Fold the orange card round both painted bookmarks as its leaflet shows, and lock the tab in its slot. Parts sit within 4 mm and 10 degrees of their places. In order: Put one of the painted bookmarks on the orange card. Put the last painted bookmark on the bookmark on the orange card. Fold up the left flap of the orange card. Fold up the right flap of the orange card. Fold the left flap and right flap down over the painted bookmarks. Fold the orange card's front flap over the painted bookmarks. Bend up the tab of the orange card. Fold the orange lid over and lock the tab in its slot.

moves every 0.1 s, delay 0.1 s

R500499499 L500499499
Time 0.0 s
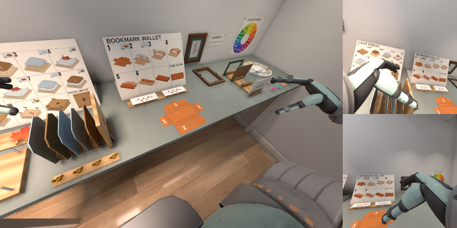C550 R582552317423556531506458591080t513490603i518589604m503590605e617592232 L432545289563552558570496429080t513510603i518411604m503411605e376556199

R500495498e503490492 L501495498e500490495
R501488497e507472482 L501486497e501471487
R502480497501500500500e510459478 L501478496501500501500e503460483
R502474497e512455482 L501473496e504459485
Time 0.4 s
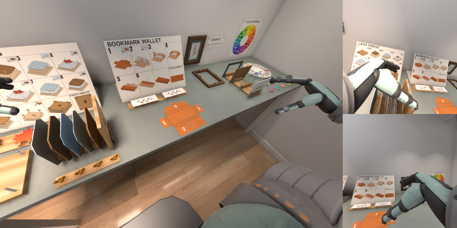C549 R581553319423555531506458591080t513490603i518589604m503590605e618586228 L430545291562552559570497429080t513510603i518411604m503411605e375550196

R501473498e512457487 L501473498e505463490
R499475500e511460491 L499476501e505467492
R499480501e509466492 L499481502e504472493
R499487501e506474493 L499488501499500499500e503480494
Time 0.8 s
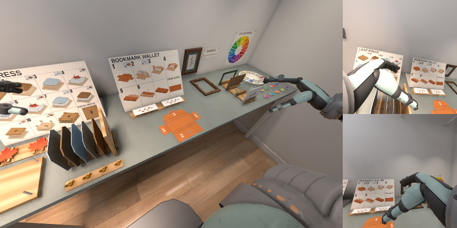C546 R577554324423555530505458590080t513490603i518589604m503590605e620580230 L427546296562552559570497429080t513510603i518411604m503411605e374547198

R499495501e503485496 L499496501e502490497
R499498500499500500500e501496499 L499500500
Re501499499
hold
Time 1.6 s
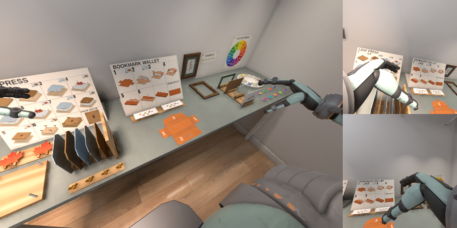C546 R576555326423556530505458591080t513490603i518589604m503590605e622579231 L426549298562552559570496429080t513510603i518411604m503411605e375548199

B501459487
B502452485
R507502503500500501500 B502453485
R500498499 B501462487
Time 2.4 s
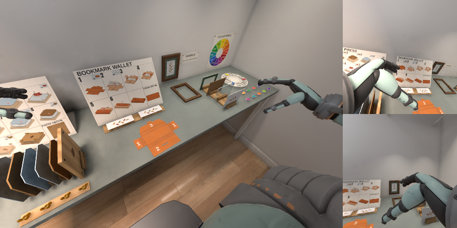C546 R575556325423556530505458591080t513490603i518589604m503590605e619579229 L425548297562552559570496429080t513510603i518411604m503411605e373547196

hold
hold
hold
hold
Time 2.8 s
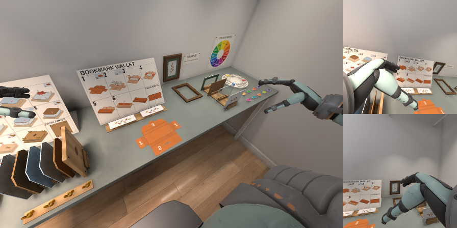C546 R576556326422555530505459591080t513490603i518589604m503590605e619579229 L426548298562552558570496429080t513510603i518411604m503411605e373548198

hold
R497497497
hold
R501499500
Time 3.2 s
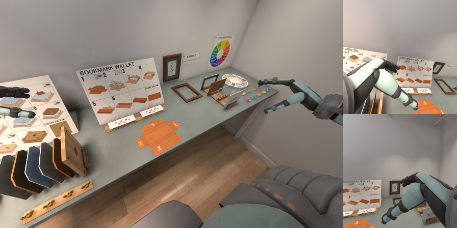C546 R576556326423556530505458591080t513490603i518589604m503590605e620579230 L426548298562552558570496429080t513510603i518411604m503411605e374548198

R503502503499500501500
R503508507498500504500e498512507
R502515513497500506500e496522513
R501523519496500508500e494525519
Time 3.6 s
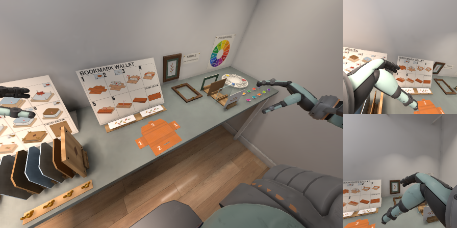C546 R577560330420552528507461592080t513490603i518589604m503590605e619584233 L426548298562552558570496429080t513510603i518411604m503411605e373548198

R497531526494500510500e491531525
R489539532491499511500e487536532
R477546537489497511500e482538540
R462551541488494510500e476539547
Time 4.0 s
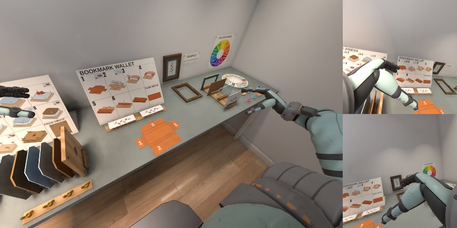C546 R571577343411541520510475596080t513490603i518589604m503590605e613599247 L426548298562552558570496429080t513510603i518411604m503411605e373547198

R444553543487491508500e470537553
R426552541486488505500e464532558
R408549536486485501500e458527562
R394542528487483496500e452519565
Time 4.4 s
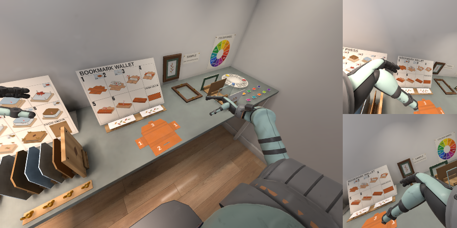C546 R539600360406534495493495600080t513490603i518589604m503590605e596614272 L426548298562552558570496429080t513510603i518411604m503411605e373548198

R385534518490481491500e447510566
R382526507494480487500e444500564
R386519498498481483500e443491561
R395512491503482479500
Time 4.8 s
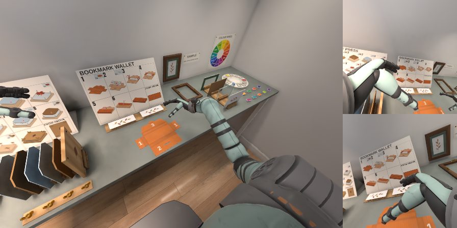C546 R489614363420548464464510593080t513490603i518589604m503590605e573615299 L426548297562552558570496429080t513510603i518411604m503411605e374547197

R408508488507484477500e444476550
R423504489511487476500e448470543
R438500492515490476500e452467536
R452497497517493478500e458466529
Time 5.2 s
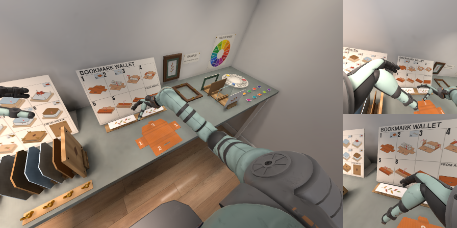C546 R456618358450577460449512585080t513490603i518589604m503590605e550603318 L426548297562552558570496429080t513510603i518411604m503411605e374547197

R464494501518496481500e464467522
R473491504517497485500e470471517
R481490506515498488500e476475512
R488492506511499491500e482481508
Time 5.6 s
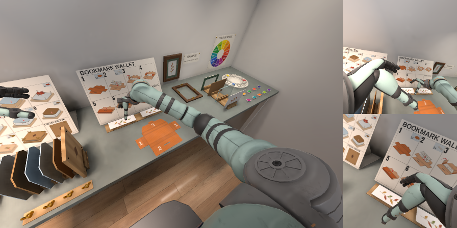C546 R443616361473594479446503584080t513490603i518589604m503590605e537590325 L426548297562552558570496429080t513510603i518411604m503411605e374547197

R494493504508500494500e488487504
R498495501e494494502
hold
hold
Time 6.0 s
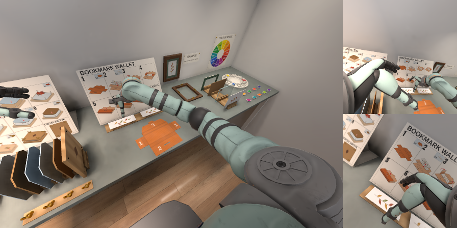C546 R441615362478597486446500584080t513490603i518589604m503590605e534587327 L426548297562552558570496429080t513510603i518411604m503411605e374547197

hold
R501499500
Lt501496501i500503501m500504500
Lt502490502m500515501
Lt502486502i501515504m500516501
R501498499 Lt502485501i502516503m499510502
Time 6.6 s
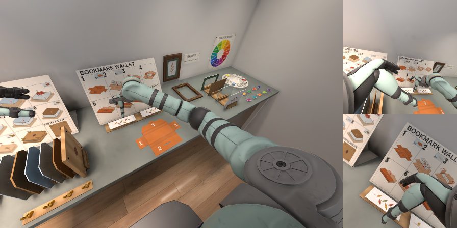C546 R441615362478597486446500584080t513490603i518589604m503590605e534587327 L426548297562552558570496429070t514502605i518416606m503422606e374547197

Lt502486499i503516502m500515498
Li501516501m500515498
Li500516499m501515497
Li499516499m501514496
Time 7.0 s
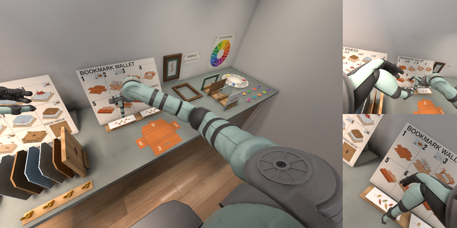C546 R441615362478596486446500584080t513490603i518589604m503590605e534587327 L426548297562552558570496429037t516488604i520437608m503439605e374547197

Lt500499500i498515497m501514494
Li498515496m500513494
Li498514495m500512493
Li499511495m500511492
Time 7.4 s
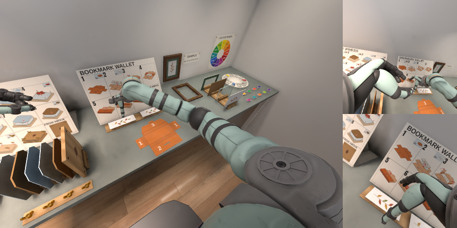C546 R441615362478596486446500584080t513490603i518589604m503590605e534587327 L426548297562552558570496429019t516487604i518456604m504455598e374547197

Li499508496m500511491
Li499505496m500510491
Li500504496m500509490
L502498499i500503497m500508490
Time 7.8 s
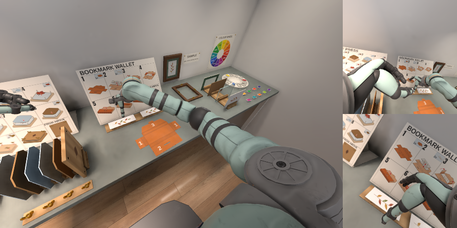C546 R441615362478596486446500584080t513490603i518589604m503590605e534587327 L426548297562552558570496429008t516487604i517465599m504468586e374547197

L503497499i500503496m501507489
Li499503496m501505490
Li500503496m500503492
Li500503496m500501494
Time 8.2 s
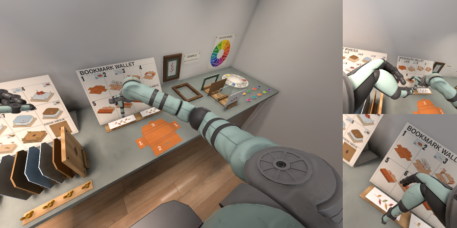C546 R441615362478596486446500584080t513490603i518589604m503590605e534587327 L427548297562552558570496429002t516487604i516469594m505475574e374547198

Li500503496m500499495
Li500502496m500499496
Ri499500500m500489500 Li500502496m500498496
Ri497500500m500467492 Li500502496m500498496
Ri496500500m501452473 Li499501496m500498496
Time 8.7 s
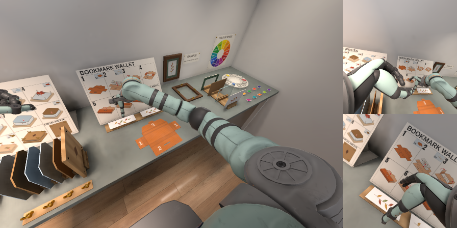C546 R441615362478596486446500584080t513490603i517589604m503576605e534587327 L427548297562552558570496429002t516487604i517473587m505473566e374547198

Ri496500500m502460461 Li499501496m500498496
Rm502479466 Li500501496m500498496
Li500501496m500498497
Rm500499493 Li500501496
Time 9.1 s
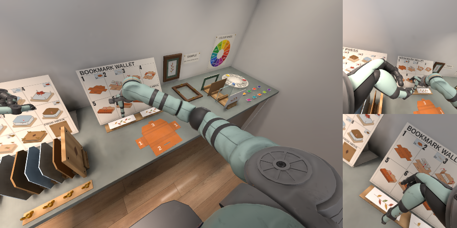C546 R441615362478596486446500584060t513489603i513588604m505537565e534587327 L427548297562552558570496429002t516487604i516474582m505471561e374547198

Li500501496
R500503500t500504501i500495501 L503502500500500502500i500500496
R497513503t500508500i500490497 L509511503501501506500i500500496
R495524506t500511497i500488492 L515520506503502511500i500500496
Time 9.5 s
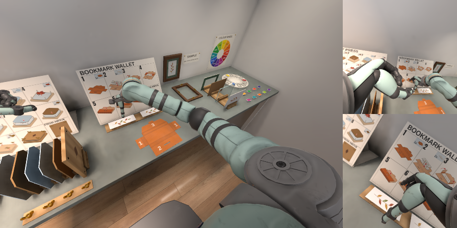C546 R440618363478596486446500584053t513493604i513582606m505537563e533588326 L428550298560554558570499429002t516487604i516475577m505470561e374548200

R494535508501500500500t500513490i500491489 L520529509504502515500i500500496
R495537506t500512495i500496499m500500499 L523534510504502518500i500500496
R498526503t500499499i500502500m500500499 L525536510504503518500i500499496
R501513500t500500497i500499497m501500500 L525537509504503518500i500499496
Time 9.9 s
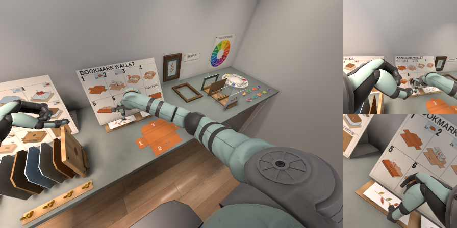C546 R438632365478597486446500584036t513506598i513574600m505537562e530592323 L437565302548564560565520427002t516487604i516474572m505470561e376560212

Rt500505498i500495498m500500499 L525537509504502519500i500499496
R501499498t500500498i500501499m500500501 L524537509504502519500i500499496
Rt500502499i500499499 L524539509504503518500i500499497
Rt500508500i501491498m500500499 L524539509504503518500e519530520
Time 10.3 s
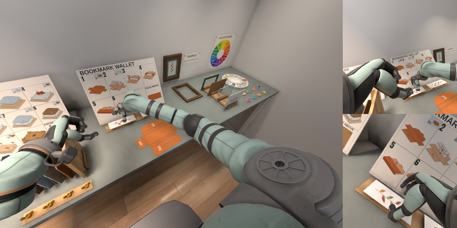C546 R438634365478597487446500584035t513507597i513572597m505537562e529592322 L446583307531572562553541426003t516487604i516473567m505470561e383575224

Rt500500497i500500498m500499500 L523539510504503518500e520525520
Rt500504499i500496499m500500499 L523540510504503519500e521524518
Rt500495499i500506499m500500501 L524541509504503519500e522523517
Rt500496499i500504499 L524541509505503518500e523520517
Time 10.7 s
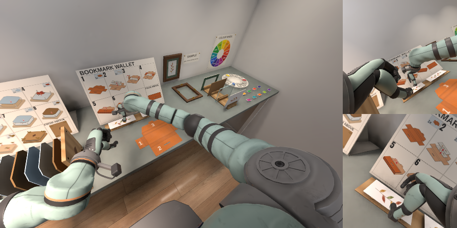C546 R438634365478597487446500584029t513510595i513568595m505536562e529592322 L456602312512574566536558427003t516487604i516473566m505470561e392587233

R501499499 L523542509505503518500e523517517
L521542509504503518500e524515516
L519541508504502518500e524514515
L517538506503502515500e522512512
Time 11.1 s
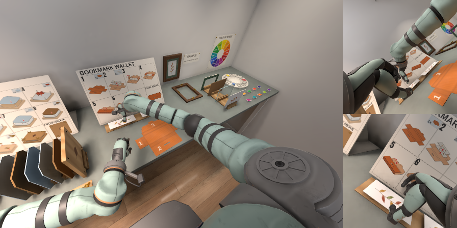C546 R438634365478597487446500584035t513506594i513572594m505537563e529592322 L464621316494571571515570431003t516487604i516473566m505470561e403594240

L511527504e515509507
L506515501500501502500
L503506499
hold
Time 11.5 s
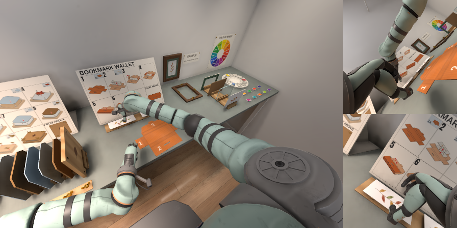C546 R438634365478597486446500584035t513506594i513572594m505537563e529592322 L468629318490569572509572431003t516487604i516473566m505470561e407597241

hold
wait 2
L499499499
R501497498
L499498499
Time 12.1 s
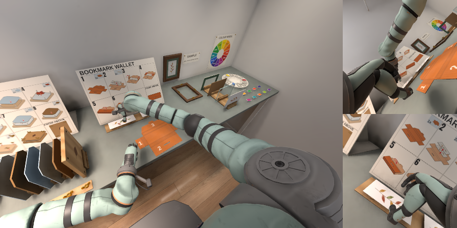C546 R438633365478597486446500584035t513506594i513572594m505537563e529592322 L467629318490569571509572431003t516487604i516473566m505470561e407597241

hold
R500498499
hold
R500500499
R500507498501500500500
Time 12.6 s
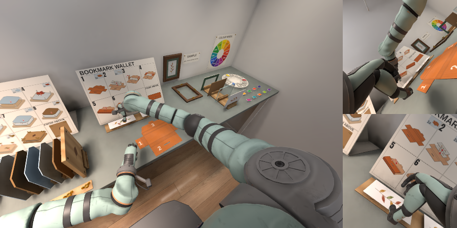C546 R438634365478597486446500584035t513506594i513572594m505537563e529592322 L467629318490569571509572431003t516487604i516473566m505470561e407597241

R500513498502500501500
R500515498503500502500
R500514499
R500512499
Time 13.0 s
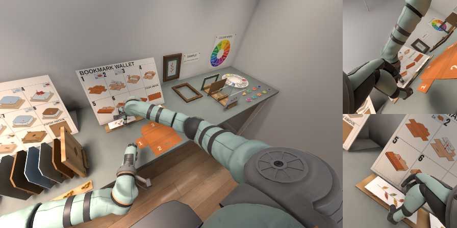C546 R438640365476597489446496584035t513506594i513572594m505537563e529595320 L467629318490569571509572431003t516487604i516473566m505470561e407597241

R501510499501500500500
R501506498
R500503499
R500500499
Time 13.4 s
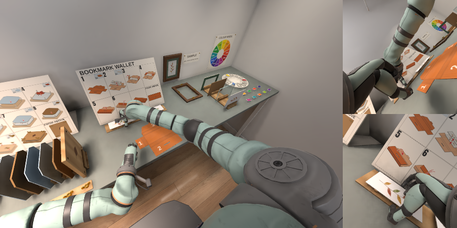C546 R438644365476597490446496584035t513506594i513572594m505537563e529596319 L467629318490569571509572431003t516487604i516473566m505470561e407597241

hold
hold
Rt500501499i500498498
Rt500505497i500495497
Ri500495497
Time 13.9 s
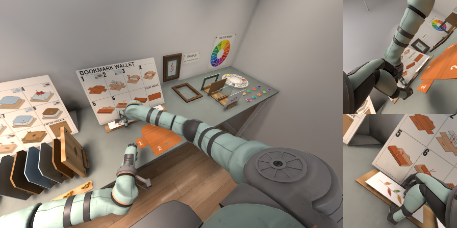C546 R438644365476597490446496584033t513508593i513570593m505537563e529596319 L467629318490569571509572431003t516487604i516473566m505470561e407597241

Rt500505498i500496499
Rt500499500i500501500
Rt500501501i500498500m500500499
Rt500502501i500497500m500500497
